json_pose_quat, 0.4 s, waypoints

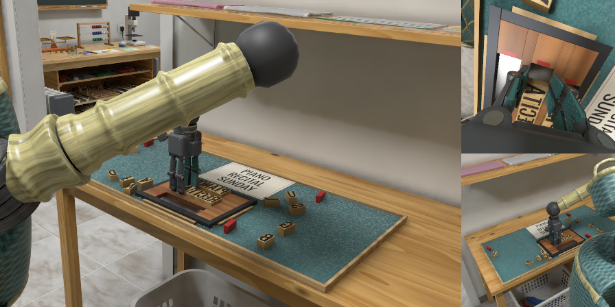R 623 -63 49, -3 -1 -100, 100 9 -3, 41. Camera -206 -1054 601, 67 66 -34, 71 -70 4
{"arm": {"position": [0.623, -0.063, 0.049], "rotation": [0.008, -0.673, -0.740, 0.012], "gripper": 0.041}}

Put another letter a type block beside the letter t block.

{"arm": {"position": [0.623, -0.065, 0.046], "rotation": [0.003, -0.673, -0.740, 0.005], "gripper": 0.031}}
